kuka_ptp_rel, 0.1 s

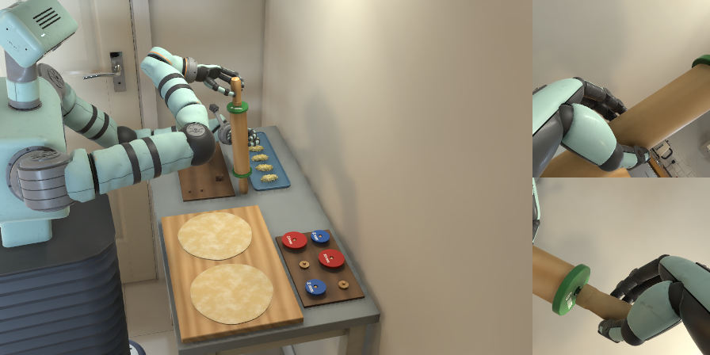R joints 97 15 -59 96 63 -134 58, 529 63 336, 69 -61 -40, 69 72 9, 24, tips 12 20 104, 18 56 106, 3 56 106. L joints 40 17 -5 69 144 -78 32, 547 70 179, -42 -87 26, -91 42 -7, 39, tips 14 -13 105, 18 -64 105, 3 -64 106. Torso joints 261. Base. Camera 139 -1233 979, 29 78 -56, 94 -33 3

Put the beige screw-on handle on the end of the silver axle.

R: PTP_REL {A1 -0.10, A2 1.11, A3 0.96, A4 0.90, A5 1.19, A6 2.25, A7 -2.54}
R: GRIP(27.6)
R: SET_thumb({thumb_x -0.1, thumb_y -1.5, thumb_z -0.1})
R: SET_middle({middle_x 0.0, middle_y 1.6, middle_z 0.0})
L: GRIP(23.8)
